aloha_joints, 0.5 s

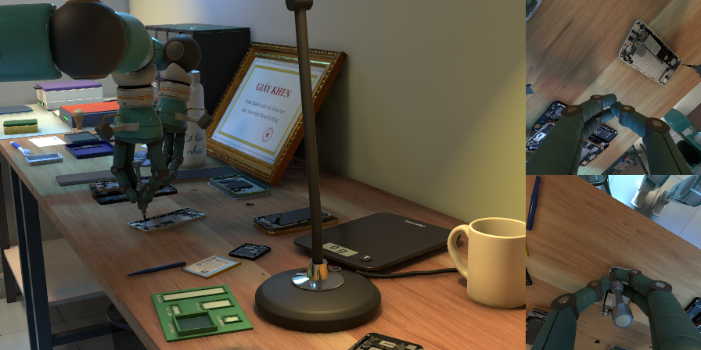R joints 107 58 -78 104 90 -83 -51, 502 -127 72, 0 0 -100, -50 86 0, 4, tips 0 -11 145, 12 9 146, -12 12 146. L joints 108 27 -70 47 -81 95 -95, 581 20 57, -28 -12 -95, -70 -65 29, 0, tips 0 4 144, 12 -4 146, -12 -5 146. Torso joints 383. Base. Camera 172 -1256 391, 43 87 -25, 90 -45 -2
[1.880, 0.467, -1.222, 0.813, -1.407, 1.656, -1.655, 0.00, 0.000, 0.004, 0.144, 0.012, -0.004, 0.146, -0.012, -0.005, 0.146, 1.862, 1.016, -1.358, 1.813, 1.576, -1.456, -0.884, 0.03, 0.000, -0.011, 0.145, 0.012, 0.009, 0.146, -0.012, 0.012, 0.146, 0.383, 0.000, 0.000, 0.000]

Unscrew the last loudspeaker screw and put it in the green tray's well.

[1.882, 0.468, -1.222, 0.815, -1.407, 1.657, -1.654, 0.00, 0.000, 0.003, 0.144, 0.012, -0.002, 0.145, -0.012, -0.004, 0.145, 1.871, 1.011, -1.355, 1.808, 1.585, -1.464, 0.050, 0.00, 0.000, 0.006, 0.136, 0.012, -0.001, 0.142, -0.012, -0.005, 0.138, 0.382, 0.000, 0.000, 0.000]
